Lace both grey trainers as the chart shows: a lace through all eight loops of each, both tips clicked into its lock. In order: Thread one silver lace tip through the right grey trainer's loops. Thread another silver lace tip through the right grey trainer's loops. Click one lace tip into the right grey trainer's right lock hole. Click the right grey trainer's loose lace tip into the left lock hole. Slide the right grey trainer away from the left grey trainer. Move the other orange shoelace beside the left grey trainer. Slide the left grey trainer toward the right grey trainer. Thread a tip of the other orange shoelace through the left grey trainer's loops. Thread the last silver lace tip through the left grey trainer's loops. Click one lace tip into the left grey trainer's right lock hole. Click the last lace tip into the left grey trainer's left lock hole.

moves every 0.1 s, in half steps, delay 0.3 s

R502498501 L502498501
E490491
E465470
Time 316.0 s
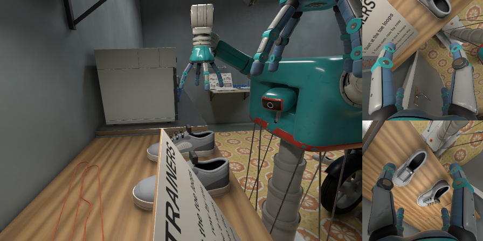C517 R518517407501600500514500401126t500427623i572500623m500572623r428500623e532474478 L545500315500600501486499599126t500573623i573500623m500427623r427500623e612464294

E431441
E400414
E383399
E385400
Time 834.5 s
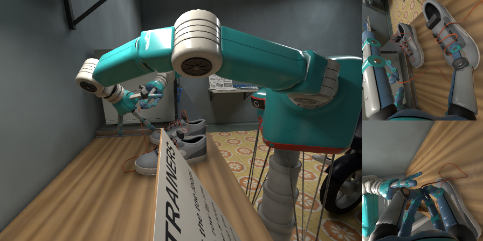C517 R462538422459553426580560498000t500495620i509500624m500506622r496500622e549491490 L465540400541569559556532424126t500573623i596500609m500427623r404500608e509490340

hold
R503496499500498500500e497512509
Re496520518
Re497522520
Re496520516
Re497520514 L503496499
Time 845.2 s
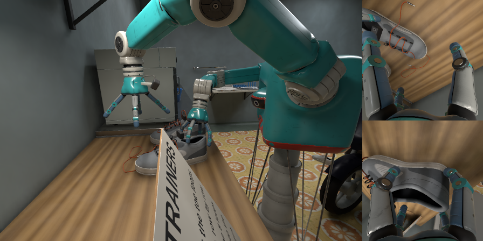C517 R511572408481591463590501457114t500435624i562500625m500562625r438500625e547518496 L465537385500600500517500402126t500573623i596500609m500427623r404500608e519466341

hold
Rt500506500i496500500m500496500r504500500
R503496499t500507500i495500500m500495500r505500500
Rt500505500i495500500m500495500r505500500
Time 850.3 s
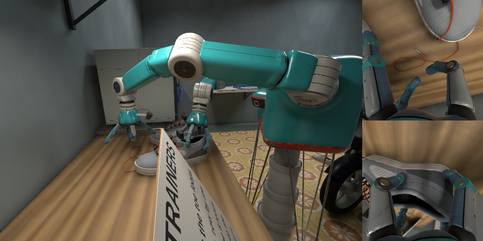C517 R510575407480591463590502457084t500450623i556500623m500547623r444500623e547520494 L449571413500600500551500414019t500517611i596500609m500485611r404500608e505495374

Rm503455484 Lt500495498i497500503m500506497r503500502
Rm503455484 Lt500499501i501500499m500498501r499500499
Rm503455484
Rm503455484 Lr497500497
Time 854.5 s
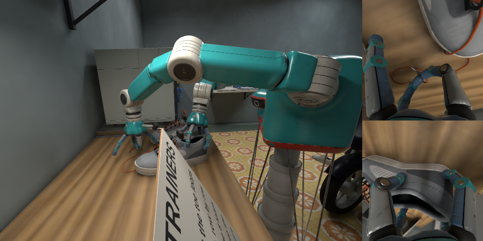C517 R510575407480591463590502457084t500450623i556500623m500547623r444500623e547520494 L453580413500600500553500415000t500506611i588500615m500493611r412500615e505496372

Rm505455484 L501464498508508503500
Rm505455484 L501444498511510506500t500490491m500516486r502500501
Rm505455484 L501430503514512507500
Rm505455484 L498424510516514508500t500489491m500518485r502500501
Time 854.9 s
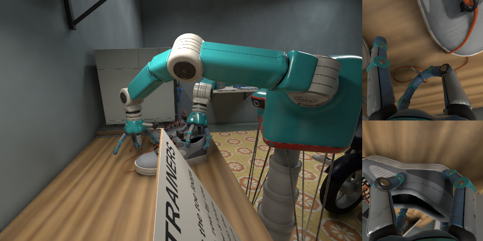C517 R510575407480591463590502457084t500450623i556500623m500547623r444500623e547520494 L453576412499600502550503414000t500506611i586500617m500493611r415500617e505493370

Rm505455484 L493424525518512509500
Rm505455484 L489428543522510510500t500488489m500519483r502500501
Rm505455484 L486432557524508511500
Rm505455484 L482432562524506509500t500487488m500520481r502500501
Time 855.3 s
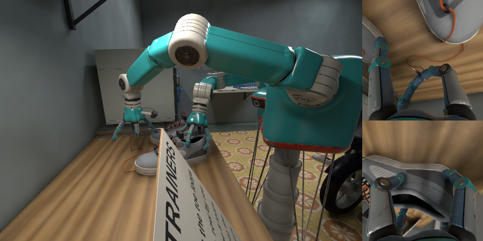C517 R510575407480591464590502457084t500450623i556500623m500547623r444500623e547520494 L452561415493599514542516411000t500506611i585500617m500493611r417500618e507484363

Rm505455484 L483432566524506509500
Ri448500486m505455484 L483434566524506511500t500486487i499500501m500521479r502500502
Rm505455484 L483436564522506510500
Rm505455484r545500491 L486440557521506507500t500485486m500522478r503500501
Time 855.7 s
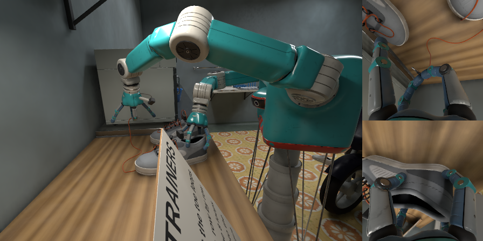C517 R510575407480591464590502457084t500450623i556500623m500547623r444500623e547520494 L449548427488595530536532413000t500506611i585500617m500493611r418500619e508482364

Rm505455484 L491444550519504507500i501500499m500523477r501500500
Rm505455484 L494448540515504505500
Rm505455484 L495448538513504505500t500484485i501500499m500524475r502500501
Rm505455484r544500491 L495450537513502505500
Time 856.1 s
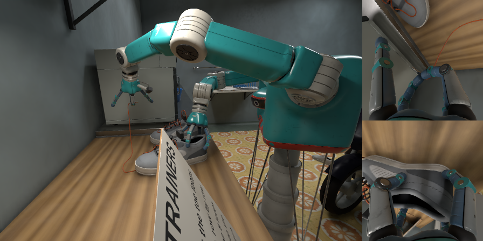C517 R510575407480591463590502457084t500450623i556500623m500547623r444500623e547520494 L445535440484588545530548417000t500505611i585500618m500493611r421500620e508482368

Rm505455484 L495450537515502505500
Ri447500486m505455484 L497450537515502505500
Rm505455484 L496452535513502505500
Ri448500486m505455484 L496452535511504504500i503500498m500524474r502500501
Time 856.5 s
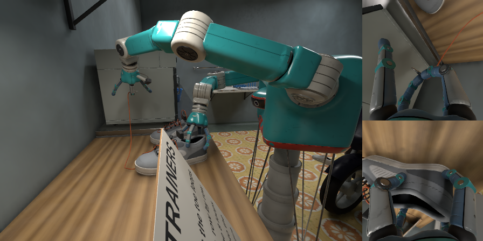C517 R510575407480591464590502457084t500450623i556500623m500547623r444500623e547520494 L444523450482581555526558423000t500505611i582500619m500493611r423500621e509482374

Rm505455484 L496460528509502503500
Rm506455484 L499472521508502503500
Ri447500486m506455484 L500482511
Rm506455484
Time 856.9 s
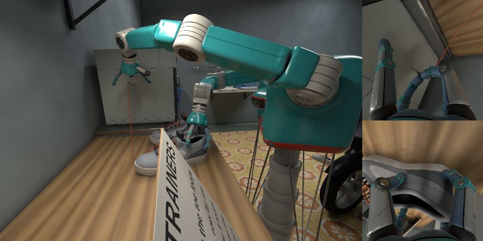C517 R510575407480591463590502457084t500450623i556500623m500547623r444500623e547520494 L443514457481576562523565428000t500505611i582500620m500493611r424500622e510483381

Ri448500486m506455484
Rm506455484
Rm506455484
Rm506455484
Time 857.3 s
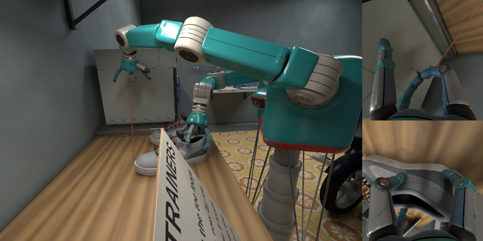C517 R510575407480591464590502457084t500450623i556500623m500547623r444500623e547520494 L443512459481575564522567429000t500505611i582500619m500493611r425500622e510483382

Ri447500486m506455484
Rm506455484
Ri448500486m506455484r543500491
Rm506455484
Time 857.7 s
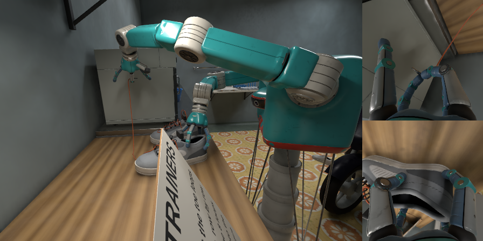C517 R510575407480591464590502457084t500450623i556500623m500547623r444500623e547520494 L442512459481575564522567429000t500505611i582500619m500493611r425500622e510483382

Rm506455484
Ri447500486m506455484
Rm506455484
Rm506455484 L501502498497502503500
Ri448500486m506455484 L502514494493504508500
Rm506455484 L505536487481510517500
Ri447500486m506455484 L508562477469518527500
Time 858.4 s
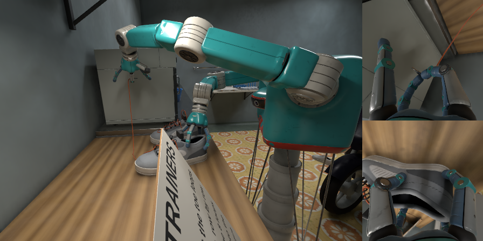C517 R510575407480591464590502457084t500450623i556500623m500547623r444500623e547520494 L442512459481575564522567429000t500505611i582500619m500493611r425500622e510483382

Rm506455484 L508582471460524534500
Rm506455484 L510592467454528539500
Ri448500486m506455484 L511592464454530539500e508480495
Rm506455484 L512590460455532537500
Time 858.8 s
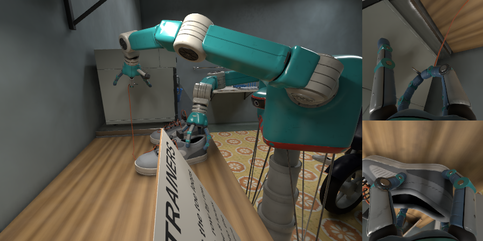C517 R510575407480591464590502457084t500450623i556500623m500547623r444500623e547520494 L443520456476580555509558419000t500505611i583500619m500493611r425500622e510482379

Rm506455484r543500492 L508582448456538529500
Ri447500486m506455484 L505568434459546515500
Rm506455484 L501558420459552502500
Rm506455484 L502550411460556494500
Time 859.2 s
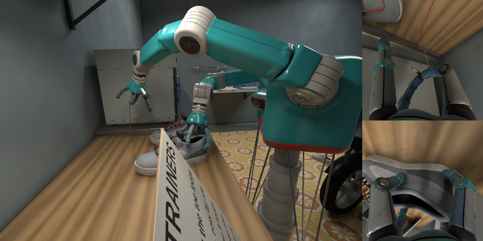C517 R510575407480591464590502457084t500450623i556500623m500547623r444500623e547520494 L445543447460586532473522406000t500505611i583500619m500493611r425500622e511478377

Ri448500487m506455484r542500492 L501546409461558490500
Ri448500486m506455484 L500546406462558488500
Rm506455484 L500546406467554486500
Rm507455484 L498544406475550482500
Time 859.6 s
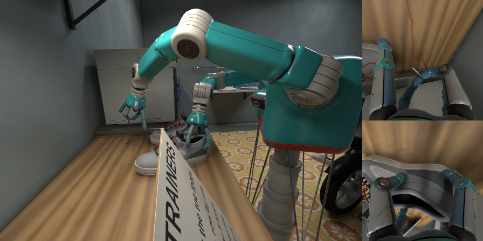C517 R510575407480591464590502457084t500450623i556500623m500547623r444500623e547520494 L445556429469593519437495422000t500505611i583500619m500493611r425500622e508484368

Ri447500486m507455484 L495540407480544478500
Rm507455484 L496538411484540475500
Ri448500487m507455484 L497532425487534478500
Ri448500486m507455484 L497522448490524486500
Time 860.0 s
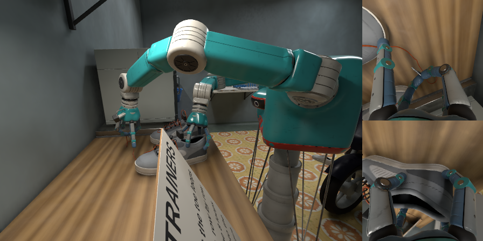C517 R510575407480591463590502457084t500450623i556500623m500547623r444500623e547520494 L444567409485599507412490454000t500505611i583500619m500493611r425500622e505493360

Rm507455484 L500510470494512494500
Rm507455484
Ri447500486m507455484 L501496496500502500500
Rm507455484
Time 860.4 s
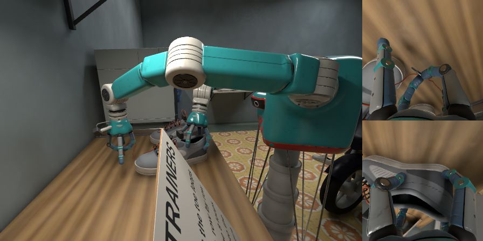C517 R510575407480591464590502457084t500450623i556500623m500547623r444500623e547520494 L444573395499600501404499473000t500505611i583500619m500493611r425500622e504499359

Ri448500486m507455484 L500496500500500500500
Rm507455484
Rm507455484 L502498501
Rm507455484
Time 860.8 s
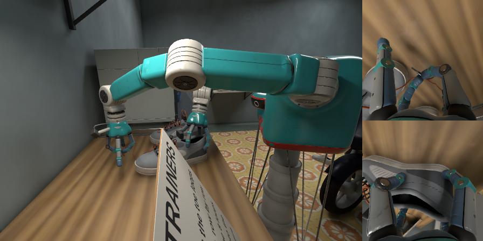C517 R510575407480591464590502457084t500450623i556500623m500547623r444500623e547520494 L444573394500600500403500476000t500505611i583500619m500493611r425500622e504499359

Rm507455484r541500492 L503500499
Rm507455484 L501512498
Ri447500486m507455484 L501528498
Rm507455484 L502546501
Ri448500486m507455484 L502556501
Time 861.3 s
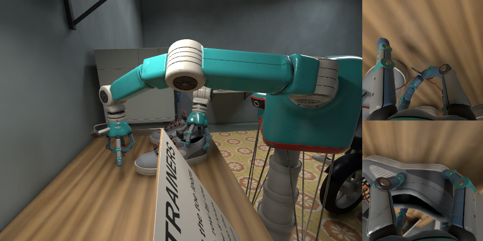C517 R510575407480591464590502457084t500450623i556500623m500547623r444500623e547520494 L444574394500600500403500476000t500505611i583500619m500493611r425500622e504500359

Rm507455484 L502546501
Rm507455484 L500528500t500488489i501500499m500520480
Rm507455484 L502510501t500496497m500508495
Ri447500486m507455484 Lt500501500i501500500m500499500
